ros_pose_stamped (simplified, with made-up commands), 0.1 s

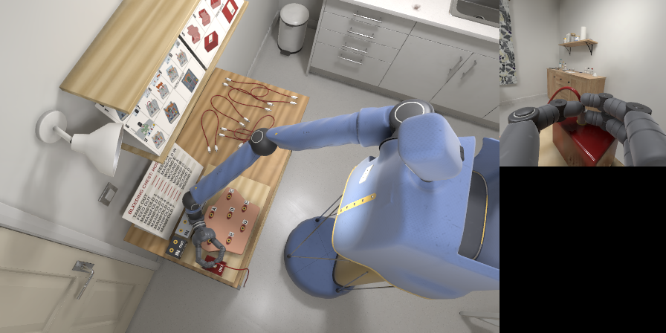R 580 374 925, -71 70 -3, 70 71 2, 0, tips 0 -12 159, 15 6 160, -15 13 161. Base. Camera 374 444 2438, 14 -35 -93, -93 -36 0
pose: {position: {x: 0.5799, y: 0.3744, z: 0.9251}, orientation: {x: -0.266, y: -0.666, z: -0.272, w: 0.641}}
gripper: {position: 0.0000}
thumb: {thumb_x: 0.0000, thumb_y: -0.0116, thumb_z: 0.1588}
index: {index_x: 0.0152, index_y: 0.0058, index_z: 0.1601}
middle: {middle_x: -0.0152, middle_y: 0.0135, middle_z: 0.1614}
base: {forward: 0.0000, left: 0.0000, turn_left: 0.000}

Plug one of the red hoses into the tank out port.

pose: {position: {x: 0.5782, y: 0.3730, z: 0.9203}, orientation: {x: -0.269, y: -0.665, z: -0.269, w: 0.643}}
thumb: {thumb_x: 0.0000, thumb_y: 0.0003, thumb_z: 0.1509}
index: {index_x: 0.0152, index_y: -0.0018, index_z: 0.1552}
middle: {middle_x: -0.0152, middle_y: -0.0011, middle_z: 0.1540}
base: {forward: -0.0001, left: 0.0000, turn_left: 0.000}
